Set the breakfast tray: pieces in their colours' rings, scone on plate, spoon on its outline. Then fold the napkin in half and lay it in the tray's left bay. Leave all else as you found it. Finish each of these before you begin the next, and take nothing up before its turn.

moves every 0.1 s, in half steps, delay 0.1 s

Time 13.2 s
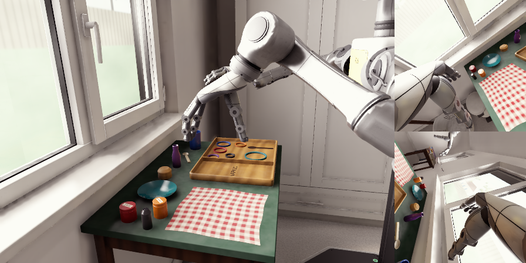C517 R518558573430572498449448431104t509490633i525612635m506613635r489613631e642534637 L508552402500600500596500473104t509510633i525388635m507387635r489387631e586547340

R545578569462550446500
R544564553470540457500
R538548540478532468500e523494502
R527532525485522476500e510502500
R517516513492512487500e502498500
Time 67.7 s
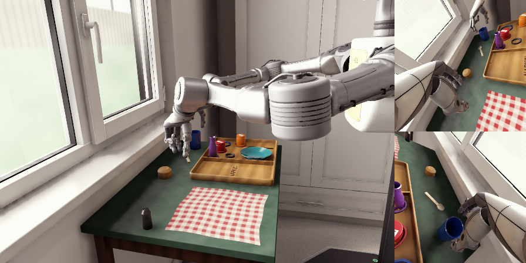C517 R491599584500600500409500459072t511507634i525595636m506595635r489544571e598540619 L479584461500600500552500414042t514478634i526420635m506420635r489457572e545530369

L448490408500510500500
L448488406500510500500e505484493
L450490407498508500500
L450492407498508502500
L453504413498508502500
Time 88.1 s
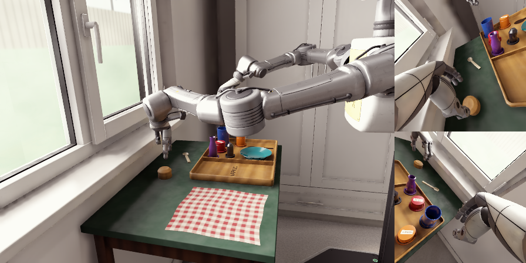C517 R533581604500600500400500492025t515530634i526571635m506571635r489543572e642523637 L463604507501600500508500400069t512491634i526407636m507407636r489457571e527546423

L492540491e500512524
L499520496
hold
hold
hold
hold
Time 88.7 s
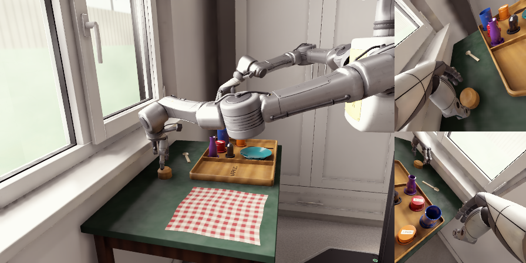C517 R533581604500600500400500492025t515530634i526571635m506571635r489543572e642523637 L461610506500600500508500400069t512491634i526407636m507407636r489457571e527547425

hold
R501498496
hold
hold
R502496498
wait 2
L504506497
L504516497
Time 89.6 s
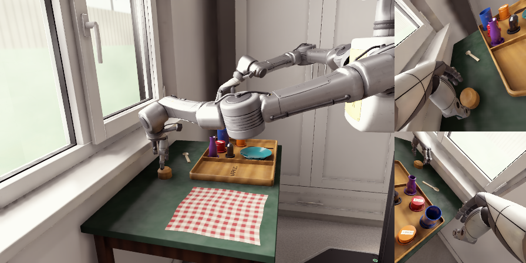C517 R533580604500600500400500492025t515530634i526571635m506571635r489543572e642523637 L461611506500600500508500400069t512491634i526407636m507407636r489457571e527548425

L504524497
L502526498i500501500m500502500
L502526498t501497500i500504500m500503500
L504524497t501495500i500505500m500505500
L504518497t501492500i500505500m500505500
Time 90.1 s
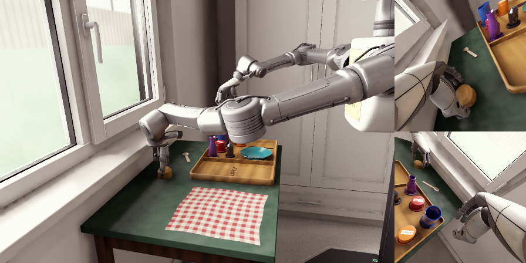C517 R533580604500600500400500492025t515530634i526571635m506571635r489543572e642523637 L461618506500600500508500400063t512489634i526410636m507410636r489457571e528551427

L504512497t501497500i500505500m500506500
Lt501497500i500504500
Li499502500m500502499
Lt500495500i499503500m500503499r500500498
Lt500499500i500503500m500504500r500500501
Li500505500m500501500r500500501
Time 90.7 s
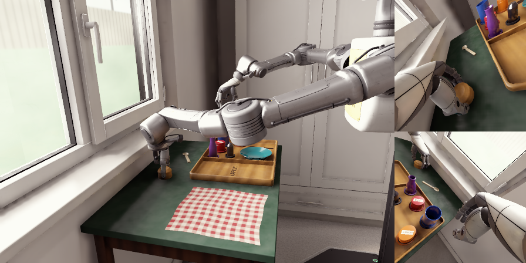C517 R533580604500600500400500492025t515530634i526571635m506571635r489543572e642523637 L461620506500600500508500400051t513483634i525417636m506417635r489457570e529552428

L502498498t500497500i500501500
Lt501491499i500501500m500502499r500500498
Lt501491499r500500497
Lt501493499i500503499m500503499r500500497
Lt500494499i500504499m500504499r500500497
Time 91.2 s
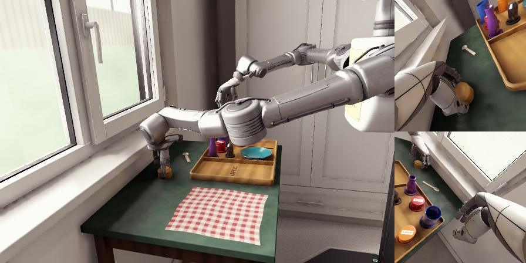C517 R533580604500600500400500492025t515530634i526571635m506571635r489543572e642523637 L461620506500600500508500400048t513481634i526417636m506417635r489456569e528552428

Lt500495499r500500497
Lr500500497
hold
Lt500494500r500499498
hold
hold
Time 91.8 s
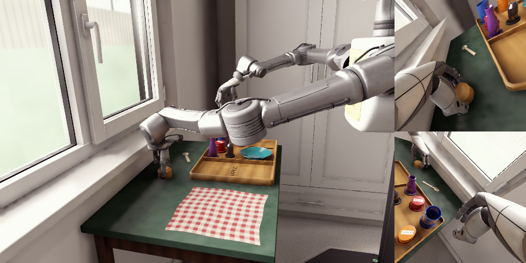C517 R533580604500600500400500492025t515530634i526571635m506571635r489543572e642523637 L461620506500600500508500400047t513481634i526418635m507418635r489456564e529553428

L504496497
hold
hold
hold
L508484501
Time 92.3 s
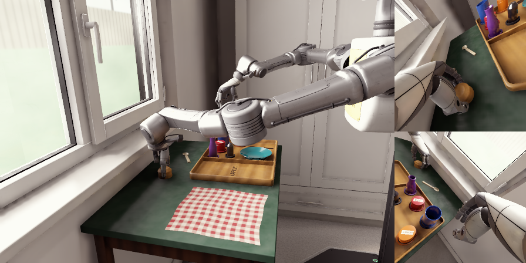C517 R533580604500600500400500492025t515530634i526571635m506571635r489543572e642523637 L461620506500600500508500400046t513480634i526418635m507418635r489455564e528552428

L517470503
L528452507t500494499i499504500m500504500r500499500
L541442511
R502498498 L558436518
L574440525e497474464
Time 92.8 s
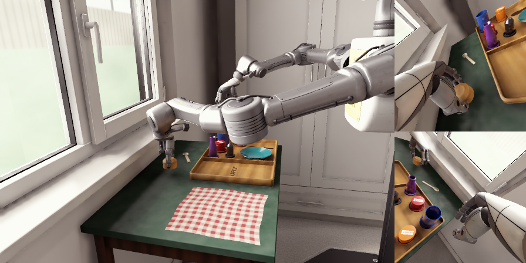C517 R533581604500600500400500492025t515530634i526571635m506571635r489543572e642523637 L470607509499600500508500400045t514480634i525419635m507419635r489455564e528548418

L585452529e498478470
L593464532
L598478533
L598488533
L600492534t500494499
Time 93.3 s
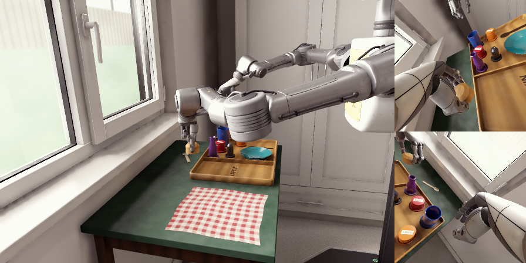C517 R533581604500600500400500492025t515530634i526571635m506571635r489543572e642523637 L492599517499600500508500400044t514480634i525420635m507419635r489455564e528545412

L600492534t500495499
L600492534t499495499
L600492534t499495499
L600492532t499495499
L600494532t499495499
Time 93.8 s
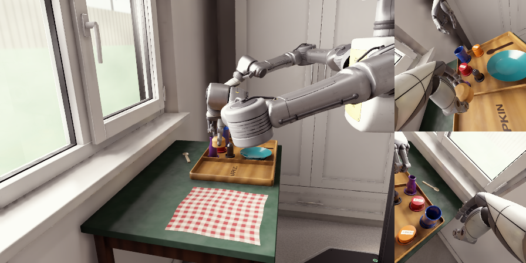C517 R533581604500600500400500492025t515530634i526571635m506571635r489543572e642523637 L522597528499600500508500400044t514480634i525420635m507419635r489455564e529550415

L598496533t499495499
L598502535t499495499
L598514533t499495499
L591526532t499495500i500502500
L578538526t499495500
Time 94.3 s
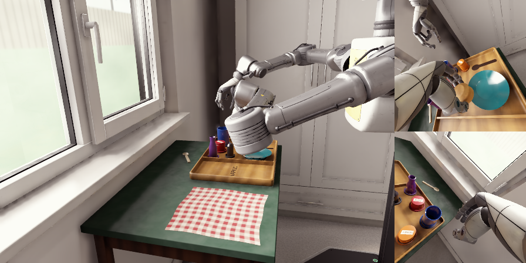C517 R533581604500600500400500492025t515530634i526571635m506571635r489543572e642523637 L547600537500600500508500400044t514480634i525420635m507419635r489455564e531560426

L559542520t499494499
L541538511t499494499i500503499m500503499
L523530506t499494499
L510516500t499494499m500504499
Lt499494499i500503500
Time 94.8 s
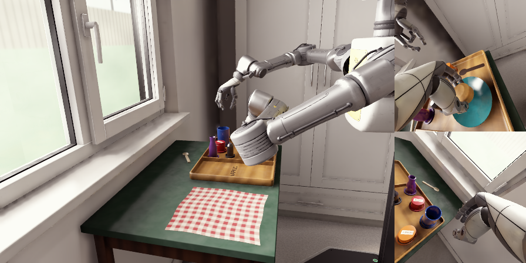C517 R533581604500600500400500492025t515530634i526571635m506571635r489543572e642523637 L557609541500600500508500400043t514479634i525420635m507420635r489455564e535569431

L502498498t499494499
Lt499494499
Lt499494499m500503499
Lt499494499
Lt498494499
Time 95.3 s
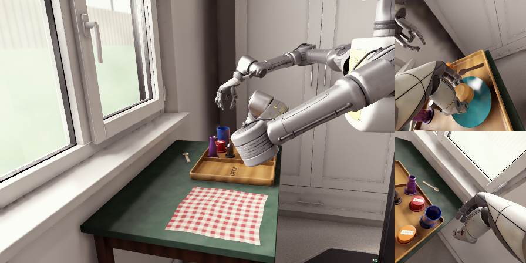C517 R533581604500600500400500492025t515530634i526571635m506571635r489543572e642523637 L557609541500600500508500400043t514479634i526420635m507420635r489455564e535569431

L500498498t498494499
Lt498494499
Lt498494499
Lt498494499
Lt498494499
L502502498t498494499
L502506498t498494499
L502510498t498494499
L502512498t498494499
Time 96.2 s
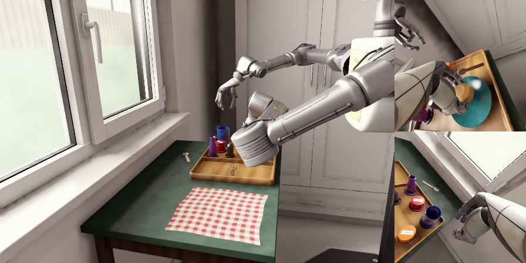C517 R533581604500600500400500492025t515530634i526571635m506571635r489543572e642523637 L557610541500600500508500400043t514479634i526420635m507420635r489455564e536570430

L502514498t498494499
L502512498t498494499
L502510500t498494499
L502506500t498494499
L502504498t499497500i500501500m500501500
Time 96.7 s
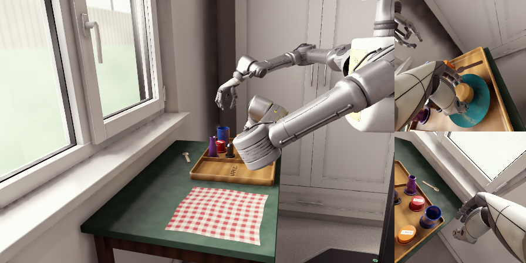C517 R533581604500600500400500492025t515530634i526571635m506571635r489543572e642523637 L557614541500600500508500400043t514479634i526420635m507420635r489455564e537572430

L502504498t500499500i500500501m500501500
Lt500501500i500499500m500499500
hold
Lt500501500i500499500m500499500
Lt500501500i500498500m500498500
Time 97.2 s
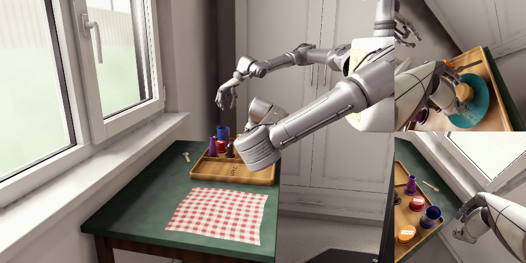C517 R533581604500600500400500492025t515530634i526571635m506571635r489543572e642523637 L557615541500600500508500400047t513481634i526419636m507418635r489455564e537572430

Lt499505500i500495500m500495500
Lt499508500i500491500m500492500r500501504
Lt499506500r500501505
Lm500496500r500501505
Lr500501504
Rt500499501i500502501m500499500
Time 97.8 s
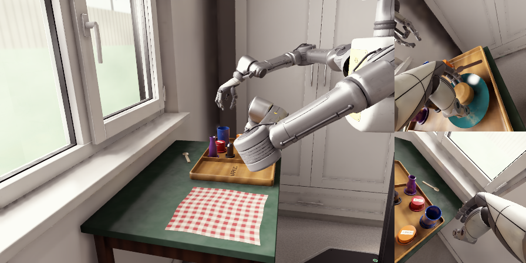C517 R533581604500600500400500492025t515530634i526571635m506571635r489543572e642523637 L557615541500600500508500400063t512489634i526410636m507410635r489456569e537572430

Rt498491502i499512503m500492496
Rt497481502i497523502m499480476
Rt495469500i493533499m499479459
Rt495470497m500487459
Ri495513497m501496476
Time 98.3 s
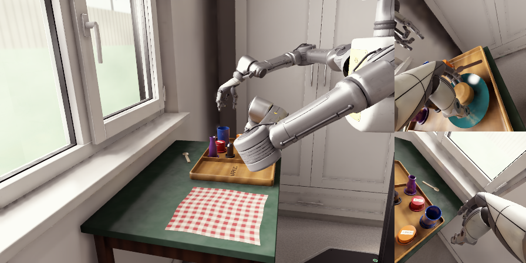C517 R533581604500600500400500492055t511504636i521602637m505549600r489543572e642523637 L557615541500600500508500400063t512489634i526410636m507410635r490457571e537572430

Rt499491498i497506498m501499488
Rm501500494
Ri499503499m500500496
Rm500500498
R494502491t501505501i500497501 L500488498e492486501
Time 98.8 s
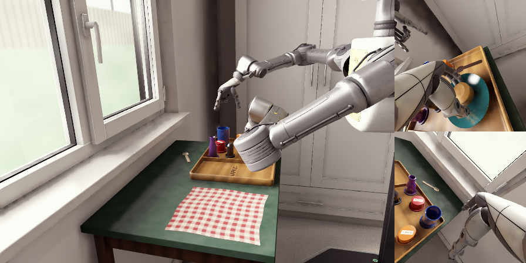C517 R533581604500600500400500492073t509490633i517612634m507547581r489543572e642523637 L557615541500600500508500400063t512489634i526410636m507410635r490457571e537572430

R484508479t501508501i499494501 L499470496
R469518465t502510500i500491501 L496448491t499503500i500496500m500496500
R456528451500498500500t502510500i500490500 L488428482500502500500t499507500i500493500m500493500
R446534441500496500500t502509499i500490500 L473424464500504500500t499509500i500491500m500490500
R441538436500496500500t502509496i500490497e422546476 L459434444500508500500m500493500
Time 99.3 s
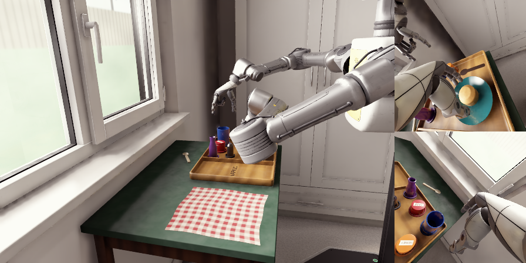C517 R525586596500600500400500491054t511503634i516600636m507547580r489543572e629532634 L555603538499600500507500400073t511493634i526404636m507404635r489457571e532562427

R439538432500494502500t502510492i500490493 L450452430500510500500
R439538432t503510490i500490490 L443472421500510500500
R441538432500496502500t502510492i500491491 L438484420500510498500
R441538434500494502500t502510496i501491495 L438488420500510498500
R439540434500494502500t501508499i501491499 L438488418500510500500
